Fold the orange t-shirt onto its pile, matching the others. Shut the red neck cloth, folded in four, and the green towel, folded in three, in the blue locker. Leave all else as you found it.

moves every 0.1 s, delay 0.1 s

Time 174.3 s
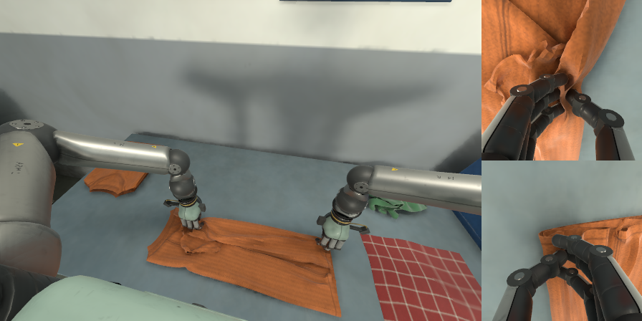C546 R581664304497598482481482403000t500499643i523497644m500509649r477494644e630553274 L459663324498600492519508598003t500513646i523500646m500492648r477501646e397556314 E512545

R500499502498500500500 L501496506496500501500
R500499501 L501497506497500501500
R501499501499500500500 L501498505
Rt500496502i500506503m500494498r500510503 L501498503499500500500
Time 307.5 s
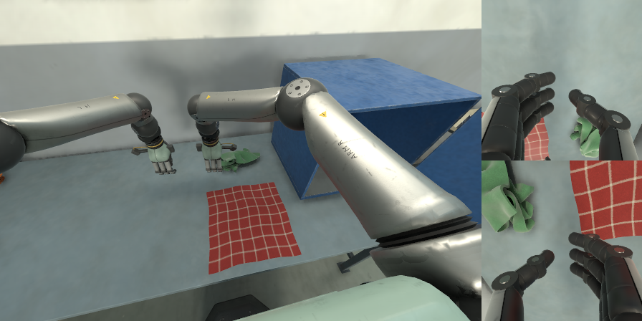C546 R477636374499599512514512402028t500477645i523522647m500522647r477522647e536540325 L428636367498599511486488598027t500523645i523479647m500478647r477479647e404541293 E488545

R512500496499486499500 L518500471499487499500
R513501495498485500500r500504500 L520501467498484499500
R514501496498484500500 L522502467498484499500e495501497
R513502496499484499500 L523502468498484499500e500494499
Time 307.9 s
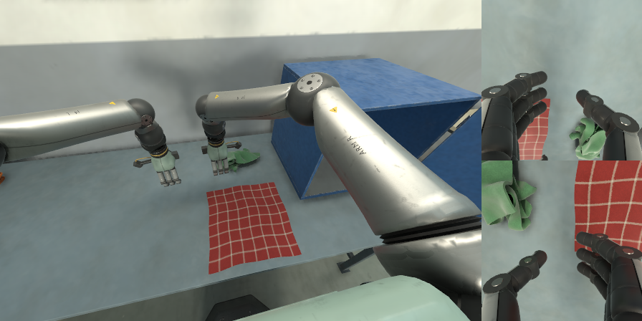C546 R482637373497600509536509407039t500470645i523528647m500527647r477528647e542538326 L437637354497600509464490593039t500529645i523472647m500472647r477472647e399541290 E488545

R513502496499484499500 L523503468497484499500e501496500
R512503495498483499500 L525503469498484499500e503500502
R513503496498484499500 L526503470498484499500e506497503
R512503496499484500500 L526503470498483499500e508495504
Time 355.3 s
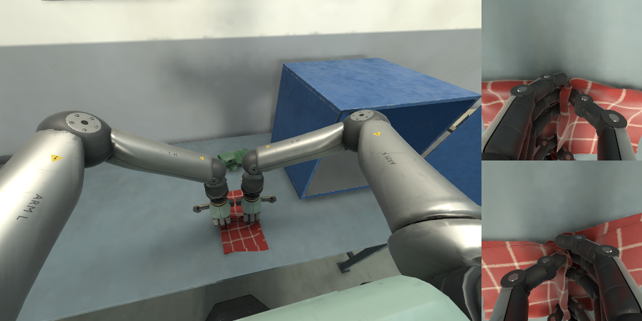C546 R513670333500600498514498401000t500497639i523501642m500514646r477504643e576559329 L484670328501600499486501599003t500514645i523500646m500493647r477498647e434547305 E488545

Lt500471483i500515492m500518491r500516491
Ri500497499r500493497 Lt500472485i500512494m500518492r500515492
R501502498t500515491m500482494 Lt500473485
hold
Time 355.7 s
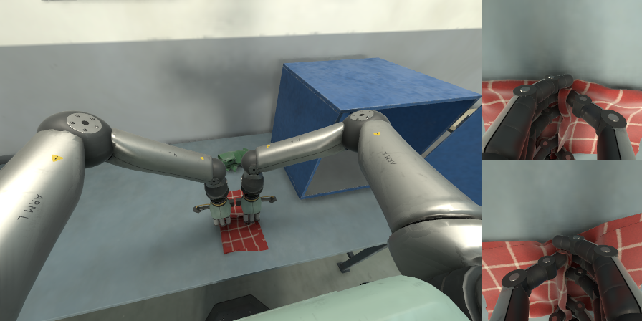C546 R513669332500600498514498401000t500497640i523497640m500514646r477503643e576559329 L484670328501600498486502599002t500512644i523505644m500493647r477500646e434547305 E488545

hold
R501499499r500493497 L497499499
R501496499t500516491i500499500 L497495499
R502491499 L497490499501500501500
R502486498501500499500m500481493r500493497 L497485498502500501500
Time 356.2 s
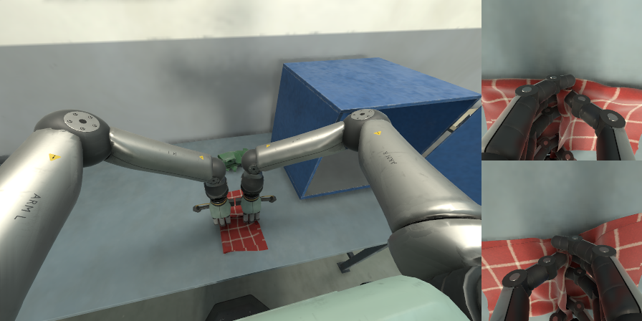C546 R513667332500600498515498401000t500498640i523496641m500514647r477503643e577558328 L484667328500600499486501599000t500508642i523511641m500491649r477500646e434545304 E488545

R502482498502500499500t500516490i500499500 L497481497
R502480498502500500500i500499500m500480492r500492497 L496479498502499501500t500478487i500502499m500521490
R501479499502500500500 L496479499502499501500
R502479500502500500500i500499500 L496478500502499501500
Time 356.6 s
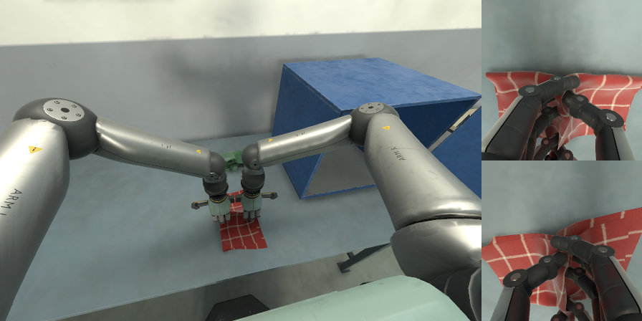C546 R513658332500600501515502401000t500498640i523496641m500514647r477502644e578553328 L484658328500600502485498599000t500508642i523512640m500490649r477500646e432539303 E488545

R502479501503500500500t500517490i500499500m500479492 L496478499502499501500
R502479500503500499500r500492496 L496478499503500501500
R501478501503500499500 L496478500503499501500e499484496
R501478501502500500500 L495478501502499501500e498482495
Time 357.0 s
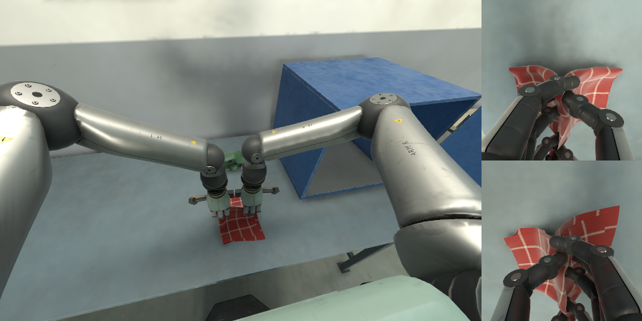C546 R513650333499600506515506401000t500498641i523495641m500514648r477502644e580548328 L484649329499600506485494599000t500508642i523512640m500490649r477500646e430532301 E488545

R501478503502500500500i500499499r500491496 L496478502502499501500
R501479503502500500500i500499500m500478491 L496479502502499501500
R501478504503500500500e502486498 L495479502503499501500
R501479503503499500500e501483497 L496479502503499501500
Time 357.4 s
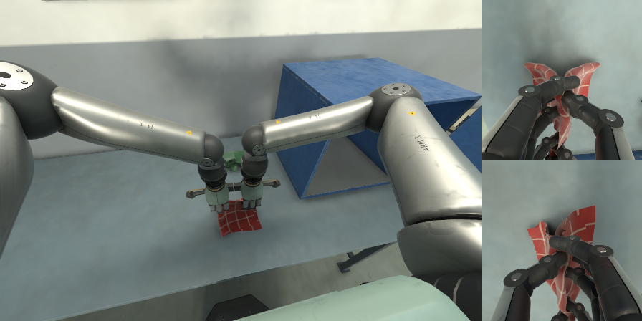C546 R512641335498600509516510402000t500498641i523494640m500514648r477502644e581543327 L483641330499599510484490598000t500508642i523512640m500490649r477500646e429526299 E488545

R500478503t500518489e499478496 L496479503503499501500
R500480503502500499500e497477496 L495480503
R500482504503500499500e498482497 L495482502502500501500
R500485503502500500500i500499500e501489497 L496485502
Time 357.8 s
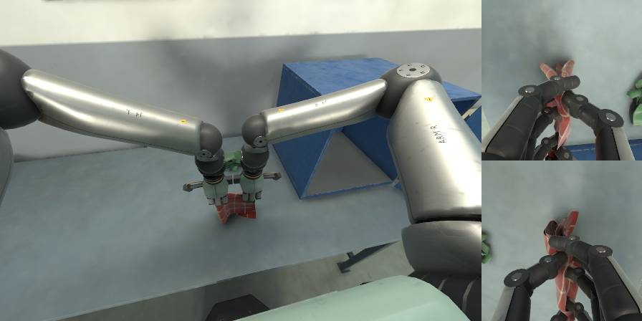C546 R512633337498599513517513402000t500498641i523494641m500514648r477502644e581533325 L483633332498599513484487598000t500508642i523512640m500490649r477500646e428520297 E488545

R501489502 L497490501501499500500
R502493501 L497493500501499500500
Rm500477491
R501498500
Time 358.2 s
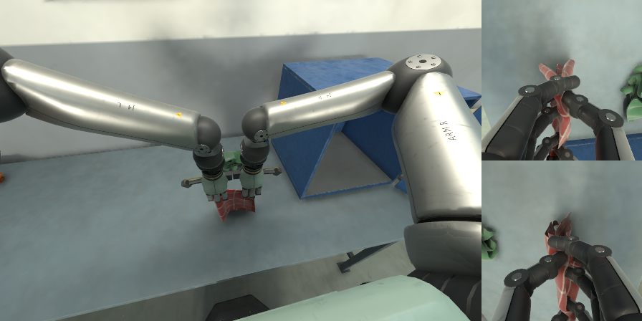C546 R512630338498599513517513402000t500498641i523493641m500515648r477502644e581531324 L483630333498599514484486598000t500507642i523512640m500490649r477500646e427518295 E488545

Rr500490496 L497499499
hold
R502499499
Rt500519488
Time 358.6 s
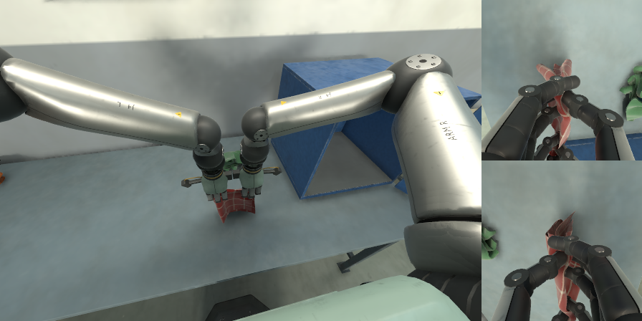C546 R511630338498599513517513402000t500498641i523493641m500514648r477502644e581531324 L483630333498599514483486598000t500507642i523512640m500490649r477500646e427518295 E488545

Ri500499499
hold
Rr500490495
hold
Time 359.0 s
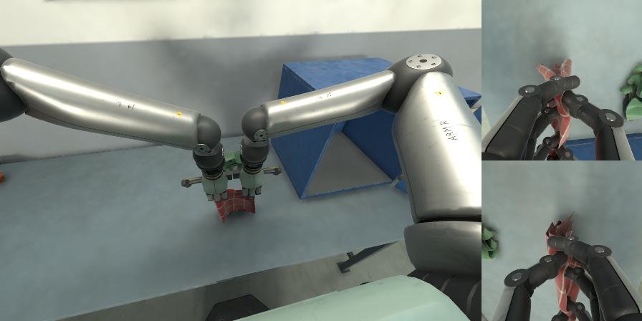C546 R512630338498599513517513402000t500498641i523492640m500514648r477502645e581531324 L483630333498599514484486598000t500507642i523512640m500490649r477500646e427518295 E488545

hold
hold
hold
hold
